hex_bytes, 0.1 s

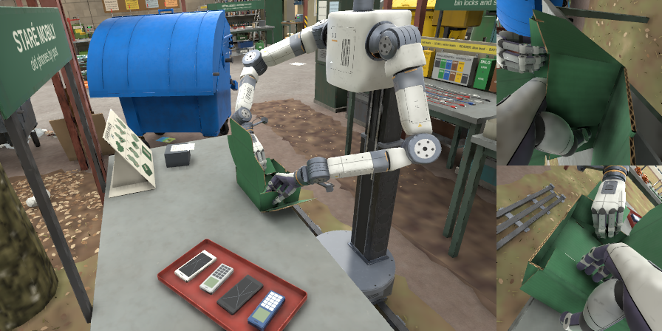R 3 634 1258, 2 100 -7, 41 -7 -91, 66, tips 15 11 125, 21 91 125, 4 93 124, -13 87 121, -27 83 109. L 56 668 1038, -67 72 -17, 24 -1 -97, 0, tips 15 -37 124, 20 -50 125, 5 -48 124, -13 -47 120, -27 -49 110. Base. Camera 1499, -3 45 89, 100 6 0

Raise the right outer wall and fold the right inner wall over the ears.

7F880C81980080080078480080080080080080080280D8018008008008007F4800800800800800800800FFF800800800800800800800800800800800800800800800800800800
